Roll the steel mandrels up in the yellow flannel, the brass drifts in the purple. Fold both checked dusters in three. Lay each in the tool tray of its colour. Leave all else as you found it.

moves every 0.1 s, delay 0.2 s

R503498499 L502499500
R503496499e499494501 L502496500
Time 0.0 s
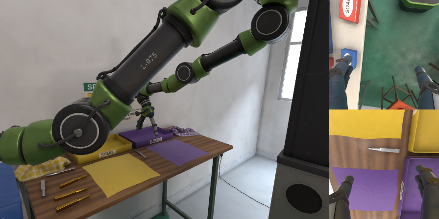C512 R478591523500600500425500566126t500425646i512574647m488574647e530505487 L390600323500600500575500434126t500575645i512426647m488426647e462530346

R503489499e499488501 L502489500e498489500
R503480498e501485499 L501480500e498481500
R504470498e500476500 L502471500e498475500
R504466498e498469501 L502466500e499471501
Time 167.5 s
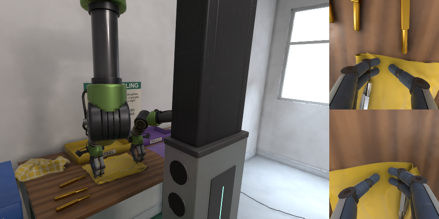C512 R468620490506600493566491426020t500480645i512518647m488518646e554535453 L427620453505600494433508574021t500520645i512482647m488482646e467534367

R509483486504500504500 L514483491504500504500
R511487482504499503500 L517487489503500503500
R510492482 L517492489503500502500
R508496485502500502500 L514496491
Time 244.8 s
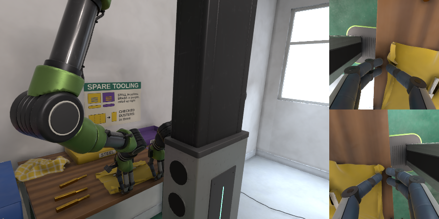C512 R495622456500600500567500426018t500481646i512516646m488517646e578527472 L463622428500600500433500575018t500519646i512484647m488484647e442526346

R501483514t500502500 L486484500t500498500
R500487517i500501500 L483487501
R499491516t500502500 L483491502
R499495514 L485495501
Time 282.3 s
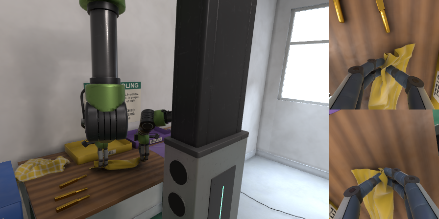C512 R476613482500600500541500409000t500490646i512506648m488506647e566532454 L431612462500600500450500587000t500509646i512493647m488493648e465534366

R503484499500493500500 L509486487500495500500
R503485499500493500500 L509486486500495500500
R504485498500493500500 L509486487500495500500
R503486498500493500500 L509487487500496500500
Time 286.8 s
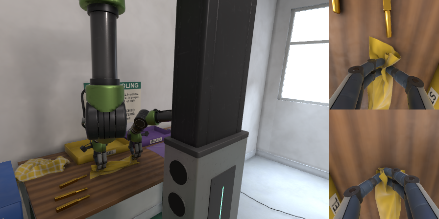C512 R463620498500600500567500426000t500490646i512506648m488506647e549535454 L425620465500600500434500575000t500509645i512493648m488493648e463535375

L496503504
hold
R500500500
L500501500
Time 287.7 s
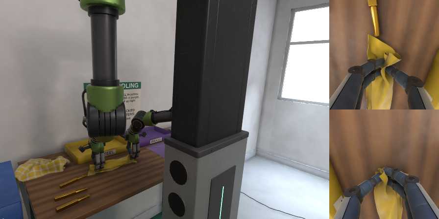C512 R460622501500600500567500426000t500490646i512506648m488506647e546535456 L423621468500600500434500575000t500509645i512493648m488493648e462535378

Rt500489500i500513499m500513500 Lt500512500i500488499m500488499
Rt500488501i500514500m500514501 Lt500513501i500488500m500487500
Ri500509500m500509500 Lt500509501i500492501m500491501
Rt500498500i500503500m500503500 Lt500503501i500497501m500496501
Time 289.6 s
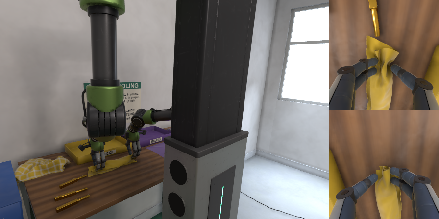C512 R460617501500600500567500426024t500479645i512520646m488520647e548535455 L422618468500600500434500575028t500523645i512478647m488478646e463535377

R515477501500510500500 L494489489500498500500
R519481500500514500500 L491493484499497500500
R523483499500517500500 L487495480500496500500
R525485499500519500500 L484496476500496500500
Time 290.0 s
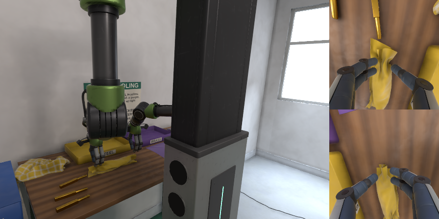C512 R464608502500600500562500421024t500479645i512520646m488520647e552535453 L421612465500600500433500574028t500523645i512478647m488478646e464535374

R525487498500519500500 L482497473500495500500
R524488498500519499500 L481497471500495501500
R523490498500517499500 L482498472500495501500
R522491499500516499500 L483499472500495501500
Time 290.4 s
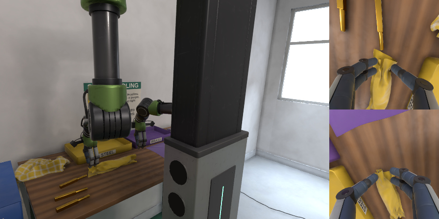C512 R471604501499600500545500411024t500479645i512520646m488520647e558534450 L416611458501600500429500571028t500523645i512478647m488478646e467534371

R521492499501516500500 L484500474500495500500
R520492499501516500500 L485502475499495500500
R520493499500516500500 L486505476499495500500
R520494499500515500500 L486506477500495501500
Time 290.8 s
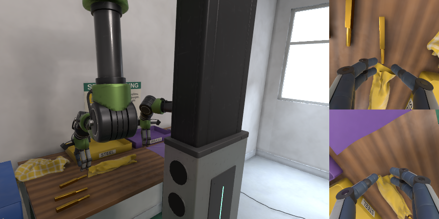C512 R478601501500600500528500404024t500479645i512520646m488520647e561533448 L410611450500600500425500567028t500523645i512478647m488478646e470534369

R518495499500514500500 L487508478500495501500
R515496499500512499500 L489508481500496500500
R512497499500510499500 L492507485500497500500
R508498499500507500500 L495505489
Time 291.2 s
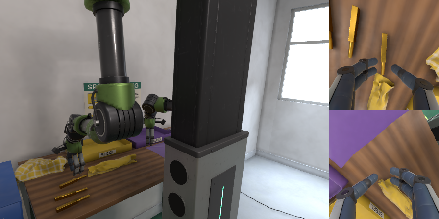C512 R485599501500600500510500401024t500479645i512520646m488520647e564532447 L405614442500600500422500562028t500523645i512478647m488478646e473533369

R505499499500505500500 L497502493
hold
hold
hold
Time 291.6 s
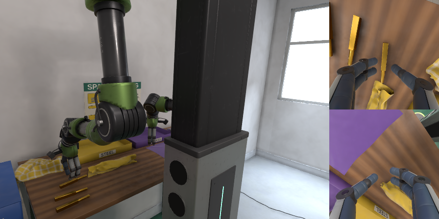C512 R487598500500600500503500400024t500479645i512520646m488520647e565532447 L403615439500600500421500561028t500523645i512478647m488478646e474533369

L500503500
L500506500500499500500
L500510500
L501513500
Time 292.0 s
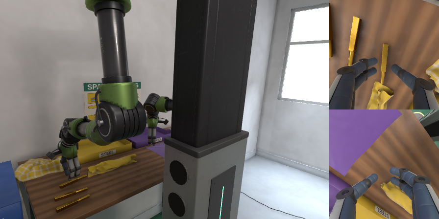C512 R487598500500600500503500400024t500479645i512520646m488520647e565532447 L403616439500600500421500561028t500523645i512478647m488478646e474533369

L501514500
L501514500
L500511500
L500508500
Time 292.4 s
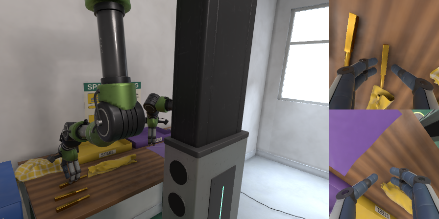C512 R487598500500600500503500400024t500479645i512520646m488520647e565532447 L403620439500600500420500560028t500523645i512478647m488478646e473534370

L500504500
hold
hold
hold
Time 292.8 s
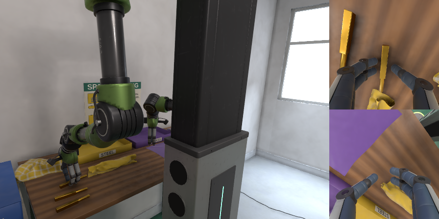C512 R487598500500600500503500400024t500479645i512520646m488520647e565532447 L403622440500600500420500560028t500523645i512478647m488478646e472534371

Lt500496500i500505500m500504500
Lt500495500i500506500
Lt500495500m500504500
Lt500495500i500506500m500504500
Lt500495500i500506500m500504500
Lt500495500i500506500m500504500
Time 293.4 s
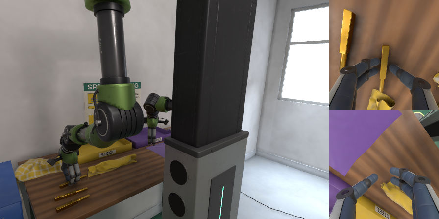C512 R487598500500600500503500400024t500479645i512520646m488520647e565532447 L403622440500600500420500560019t500518645i512484647m488482646e472534371

Lt500495500i500501499m500504500
Lt500500499m500504500
Lt500501499m500505500
Lt500493497i500507498m500503498
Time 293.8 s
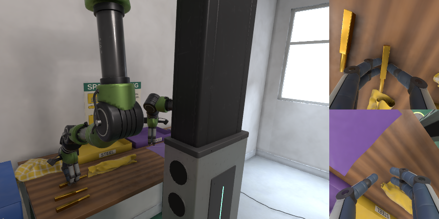C512 R487598500500600500503500400024t500479645i512520646m488520647e565532447 L403622440500600500420500560011t500514646i512486647m488486647e472534371

Lt500483494i500513496m500509496
Lt500475488i500519492m500515492
Lt500475487i500521491m500518492
Li500521490
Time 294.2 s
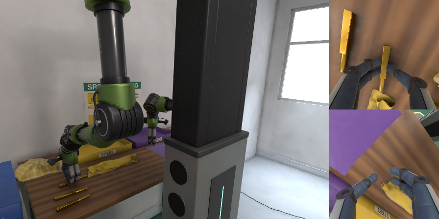C512 R487598500500600500503500400024t500479645i512520646m488520647e565532447 L403622440500600500420500560008t500512645i512487647m488487646e472534371

Lt500477488
hold
Lm500519491
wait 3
R504499500500501500500 L501492500
R507499501500503500500 L501485500
R511499502500506500500 L502476500
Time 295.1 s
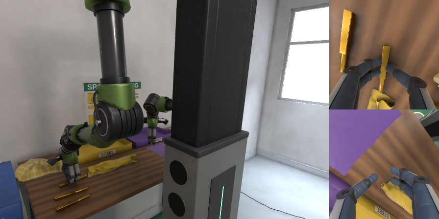C512 R487598500500600500503500400024t500479645i512520646m488520647e565532447 L403622440500600500420500560007t500512644i512488647m488487646e472534371

R514498502500508500500 L503471501
R517498503500510500500 L507470502500501500500
R518498503500510500500 L512473504
R517498503500511500500 L520476507500502500500
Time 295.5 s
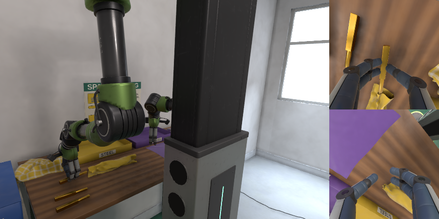C512 R490598501500600500497500400024t500479645i512520646m488520647e566532445 L403615440500600500420500560007t500512644i512488647m488487646e474533368

R516498502500511500500 L526479510500503500500
R516498502500511500500 L533481512500504500500
R516498502500510500500 L537483514500505500500t500478489i500522490
R516498502500510500500 L539485515500505500500
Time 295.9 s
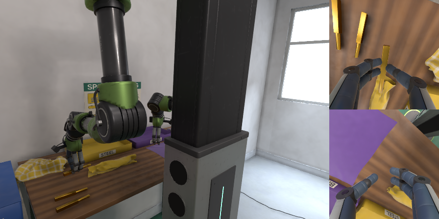C512 R495598502500600500485500401024t500479645i512520646m488520647e567531443 L410608442500600500422500562007t500512644i512488647m488487646e475532364

R515498502500510499500 L540488514500504500500
R514498502501510499500 L539490514500504500500
R514498502501511499500 L538492513
R514498502500511500500 L536493512500503499500
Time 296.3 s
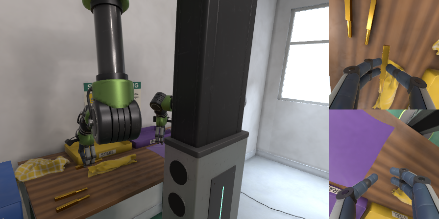C512 R500597503500600500474499403024t500479645i512520646m488520647e568530441 L422603447499600500425500566007t500512645i512488647m488487646e471531358

R514499501500511500500 L536494511500503499500
R514499501500510500500 L536495510500503499500
R514499500500510500500 L536495510500503499500
R513498500500510500500 L536496510500503499500
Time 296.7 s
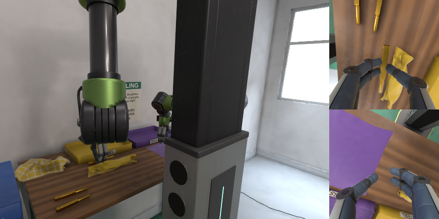C512 R504597503500600500462500407024t500479645i512520646m488520647e569530439 L434601450499600500427500568007t500512645i512488647m488487646e466531356

R512498500500510500500 L536496510500503500500
R511498501500510500500 L534497509
R510499501500509500500 L530498508500502500500
R508499501500507500500 L524498506
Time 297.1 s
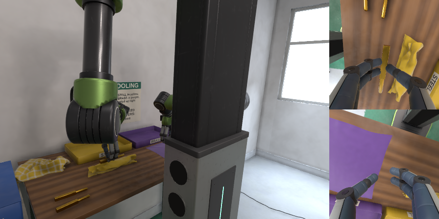C512 R508596503500600500452500412024t500479645i512520646m488520647e569529437 L445600453499600500429500571007t500512645i512488647m488487646e460531356

R505499500500505500500 L518499505
L511499503501501499500t500479489i500522489
R502500499
hold
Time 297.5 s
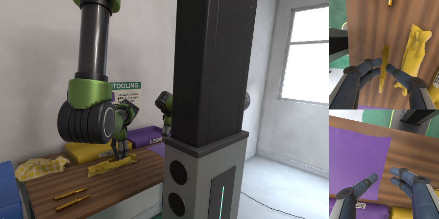C512 R511596504500600500446500416024t500479645i512520646m488520647e569529437 L453600455499600500430500572007t500512645i512488646m488487646e458532358

hold
hold
hold
hold
hold
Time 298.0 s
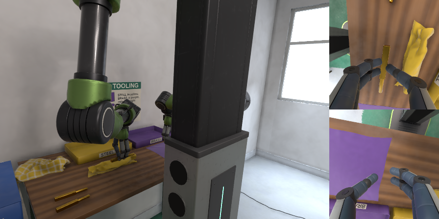C512 R511596504500600500445500416024t500479645i512520646m488520647e569529436 L453600455500600500431500572007t500512645i512488646m488487646e457532358

hold
L500500499
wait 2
B500498500
L500499500 B500491500
B500480500
Lt500479490i500523488 B500469500
B500459500
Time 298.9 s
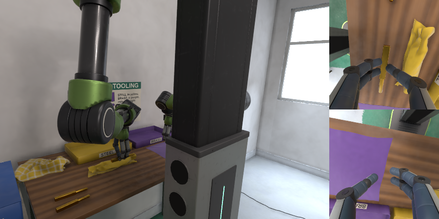C512 R513596505500600500445500416024t500479645i512520646m488520647e572529439 L455600457500600501431500572007t500512645i512488646m488487646e460532360

B500451500
B500444500
B501440500
B501436500
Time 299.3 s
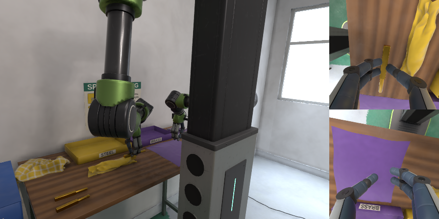C512 R528596519500600500445500416024t500479645i512520646m488520647e586529452 L470600471500600500431500572007t500512645i512488646m488487646e475532373

B500435500
B500435500
B500438500
B500441500
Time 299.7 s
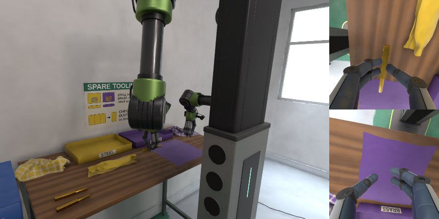C512 R548596537500600500445500416024t500479645i512520646m488520647e606529470 L490600489500600500431500572007t500512645i512488646m488487646e495532391

B500447500
L499499498500500500500 B501455500
B501464500
B500473500
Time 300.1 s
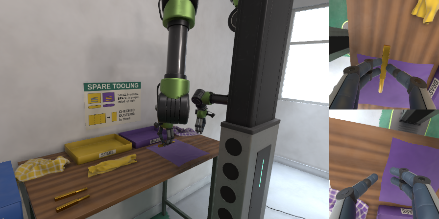C512 R565596553499600500445499416024t500479645i512520646m488520647e623529485 L508600504500600500431500572007t500512645i512488646m488487646e511532406

B500484500
hold
hold
hold
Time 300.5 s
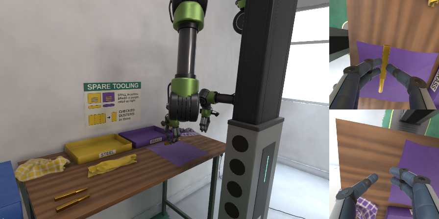C512 R571596558499600500445499416024t500479645i512520646m488520647e628529490 L513600510500600500431500572007t500512645i512488646m488487646e517532411

hold
hold
R502500501
hold
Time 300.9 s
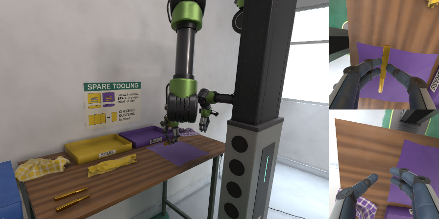C512 R570596557500600500445500416024t500479645i512520646m488520647e628529490 L512600509500600500431500572007t500512645i512488646m488487646e517532411

hold
hold
hold
L505501502
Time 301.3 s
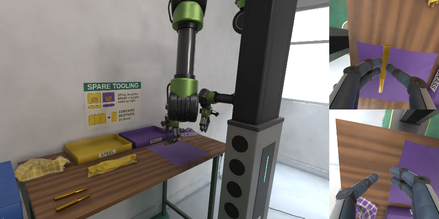C512 R570596557500600500445500416024t500479645i512520646m488520647e628529490 L513600509500600500431500572007t500512645i512488646m488487646e517532411

L511503505500501500500t500480491i500523488m500519491
L519507510
L524511512500502500500
L527514514500502500500
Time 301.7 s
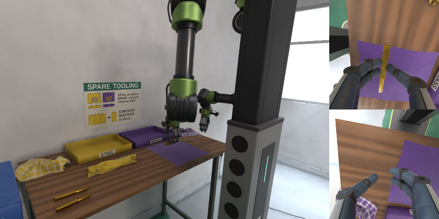C512 R570596557500600500445500416024t500479645i512520646m488520647e628529490 L516601511500600500431500573008t500513645i512489646m488488646e516532413

L527517513500502499500
L526519512
L524520510500501499500
L522522509
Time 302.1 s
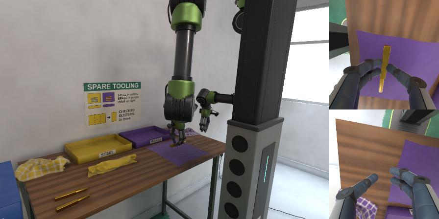C512 R570596557500600500445500416024t500479645i512520646m488520647e628529490 L524607515500600500433500574008t500513645i512489646m488488646e515534419

L520523507
L518523506
L515522504
L511518503
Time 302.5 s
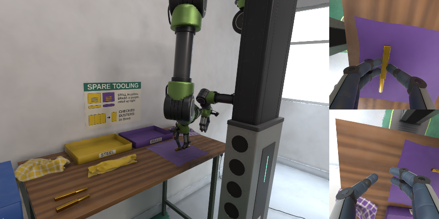C512 R570596557500600500445500416024t500479645i512520646m488520647e628529490 L530613517500600500433500574008t500513645i512489646m488488646e515535425

L507514502
hold
hold
hold
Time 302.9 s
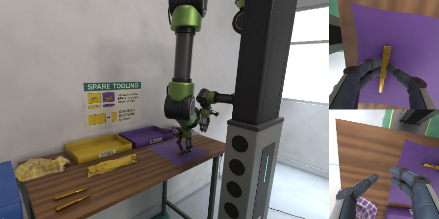C512 R570596557500600500445500416024t500479645i512520646m488520647e628529490 L533619518500600500433500574008t500513645i512489646m488488646e516535429

hold
L500501500
L499503500501499500500
L498505501501498500500
L498505501
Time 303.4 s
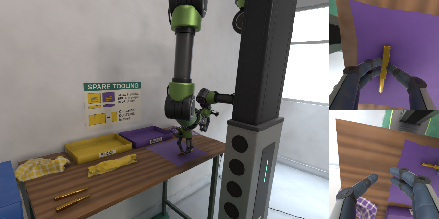C512 R570596557500600500445500416024t500479645i512520646m488520647e628529490 L533619518500600500433500574008t500513645i512489646m488488646e516535429

L498505501500498500500
L498505501500498500500
hold
hold
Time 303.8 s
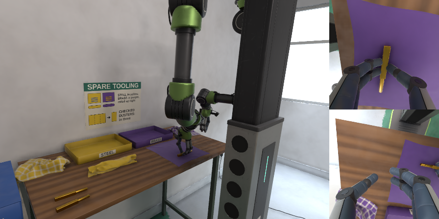C512 R570596557500600500445500416024t500479645i512520646m488520647e628529490 L532621519501600500431500573008t500513645i512489646m488488646e517535430

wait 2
Lt500484493i500517492m500514494
Lt500494498i500506498m500505498
Lt500501500i500499500m500499500
Lt500502500i500498500m500498500
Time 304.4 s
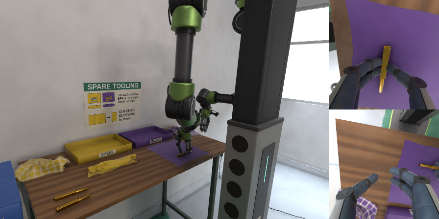C512 R570596557500600500445500416024t500479645i512520646m488520647e628529490 L532622519500600500431500572008t500513645i512488646m488487646e517535430

Lt500503500i500497500m500497500
Lt500503500i500496500m500496500
Lt500506499i500495500m500495500
Lt500504499i500495500
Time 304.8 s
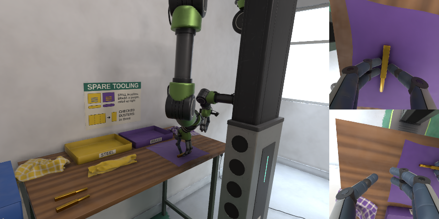C512 R570596557500600500445500416024t500479645i512520646m488520647e628529490 L532622519501600500431500572015t500517646i512485646m488484646e517535430

Lt500503500
hold
hold
hold
hold
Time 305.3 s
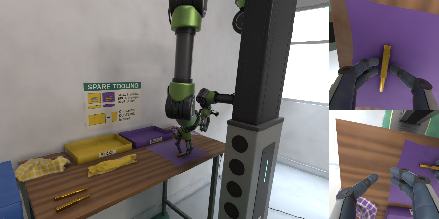C512 R570596557500600500445500416024t500479645i512520646m488520647e628529490 L532622519501600500431500572024t500522646i512480646m488481646e517535430

hold
L499490498500499500500t500502500i500498500m500497500
L497480497500498500500
L493473493500495500500t500501500
L489473490500492500500
L486477487500488500500
L483481485499485500500
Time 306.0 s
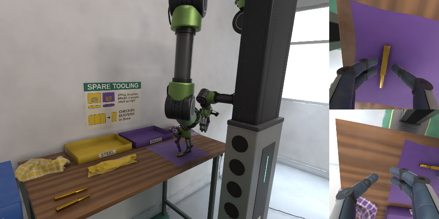C512 R570596557500600500445500416024t500479645i512520646m488520647e628529490 L531616518501600500429500570028t500523646i512478646m488478646e516535427

L481484483499482501500
L479487482500480501500
L477489480500478501500
L476490479500476500500
